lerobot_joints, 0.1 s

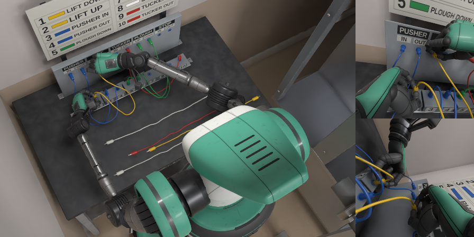R joints 58 -2 -49 45 82 -30 -90, 673 127 148, 67 25 -70, 0 94 34, 2, tips 19 35 107, 18 58 108, 7 45 63, -10 43 56, -22 42 51. L joints 17 14 -2 84 48 -48 20, 593 172 64, 22 -72 -66, -97 -25 -4, 2, tips 19 -34 107, 19 -57 109, 7 -45 63, -10 -43 56, -22 -42 51. Torso joints 359. Base. Camera -141 326 1492, 31 -26 -91, -51 -86 7
{"right_j1.pos": 58.1, "right_j2.pos": -1.5, "right_j3.pos": -49.0, "right_j4.pos": 45.4, "right_j5.pos": 81.7, "right_j6.pos": -29.8, "right_j7.pos": -89.6, "right_grip.pos": 2, "right_thumb_x.pos": 19.2, "right_thumb_y.pos": 34.9, "right_thumb_z.pos": 106.6, "right_index_x.pos": 18.2, "right_index_y.pos": 58.1, "right_index_z.pos": 108.3, "right_middle_x.pos": 6.7, "right_middle_y.pos": 44.9, "right_middle_z.pos": 62.9, "right_ring_x.pos": -10.3, "right_ring_y.pos": 43.1, "right_ring_z.pos": 55.8, "right_little_x.pos": -22.1, "right_little_y.pos": 42.2, "right_little_z.pos": 50.8, "left_j1.pos": 16.7, "left_j2.pos": 14.0, "left_j3.pos": -2.1, "left_j4.pos": 84.0, "left_j5.pos": 48.1, "left_j6.pos": -47.6, "left_j7.pos": 20.4, "left_grip.pos": 2, "left_thumb_x.pos": 19.1, "left_thumb_y.pos": -34.2, "left_thumb_z.pos": 107.4, "left_index_x.pos": 19.0, "left_index_y.pos": -56.9, "left_index_z.pos": 108.7, "left_middle_x.pos": 6.8, "left_middle_y.pos": -45.1, "left_middle_z.pos": 63.0, "left_ring_x.pos": -9.7, "left_ring_y.pos": -43.2, "left_ring_z.pos": 56.2, "left_little_x.pos": -21.8, "left_little_y.pos": -41.6, "left_little_z.pos": 51.0, "t1.pos": 359.3, "forward.pos": 0.0, "left.pos": 0.0, "turn_left.pos": 0.0}

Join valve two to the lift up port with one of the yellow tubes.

{"right_j1.pos": 58.4, "right_j2.pos": -2.1, "right_j3.pos": -48.7, "right_j4.pos": 44.1, "right_j5.pos": 82.3, "right_j6.pos": -29.8, "right_j7.pos": -90.7, "right_grip.pos": 3, "right_thumb_x.pos": 18.2, "right_thumb_y.pos": 32.9, "right_thumb_z.pos": 106.6, "right_index_x.pos": 18.2, "right_index_y.pos": 59.1, "right_index_z.pos": 108.4, "right_middle_x.pos": 6.7, "right_middle_y.pos": 44.9, "right_middle_z.pos": 63.0, "right_ring_x.pos": -10.4, "right_ring_y.pos": 43.0, "right_ring_z.pos": 55.6, "right_little_x.pos": -21.7, "right_little_y.pos": 42.3, "right_little_z.pos": 51.0, "left_j1.pos": 16.8, "left_j2.pos": 14.0, "left_j3.pos": -2.1, "left_j4.pos": 83.4, "left_j5.pos": 48.2, "left_j6.pos": -47.7, "left_j7.pos": 20.2, "left_grip.pos": 0, "left_thumb_x.pos": 17.1, "left_thumb_y.pos": -33.2, "left_thumb_z.pos": 106.4, "left_index_x.pos": 18.0, "left_index_y.pos": -60.9, "left_index_z.pos": 107.7, "left_middle_x.pos": 6.8, "left_middle_y.pos": -43.1, "left_middle_z.pos": 71.0, "left_ring_x.pos": -9.7, "left_ring_y.pos": -40.2, "left_ring_z.pos": 64.2, "left_little_x.pos": -21.8, "left_little_y.pos": -40.6, "left_little_z.pos": 56.0, "t1.pos": 359.2, "forward.pos": -0.1, "left.pos": 0.0, "turn_left.pos": 0.0}
